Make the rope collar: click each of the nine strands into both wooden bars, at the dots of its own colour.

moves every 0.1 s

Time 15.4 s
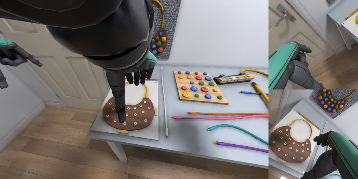C544 R494543288500600496516504599096t515488623i520606624m504599626r487603622l472603603e575501270 L407542316500600500484500401072t515512623i516395624m506457574r490460567l479461560e377558246 E510527

Ri495500500m502442464r502438474l505451500
Rm502456454r502444453l507437474
Ri498500500m502480465r503469452l505456455
Rl503484459
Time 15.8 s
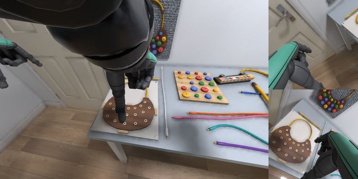C544 R494543288500600496516504599072t515488623i516604624m506545580r490540575l478538573e575501270 L407542316500600500484500401072t515512623i516395624m506457574r490460566l479461560e377558246 E510527

Rm500498493
Rm500499495l501500496
Rr501500498l500500498
Rl500500498 Le503505505
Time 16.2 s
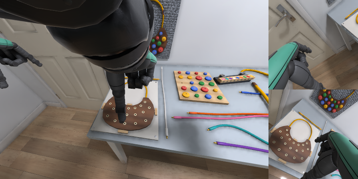C544 R494543288500600496516504599072t515488623i516605624m506543574r490540569l479539561e575501270 L407542316500600500484500401072t515512623i516394624m506457574r490460566l479461560e377558246 E510527

Rr500500498
Rr500501497
Rr500500498
hold
Rr500500499
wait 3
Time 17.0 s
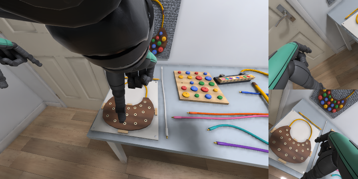C544 R494543288500600496516504599072t515488623i516605624m506543574r490540566l479539560e575501270 L407541316500600500484500401072t515512623i516394624m506457574r490460566l479461560e378559248 E510527

R499502498499500501500
R496505496496500504500
R491509492492501507500e502505502
R487513488488501511500e503507502
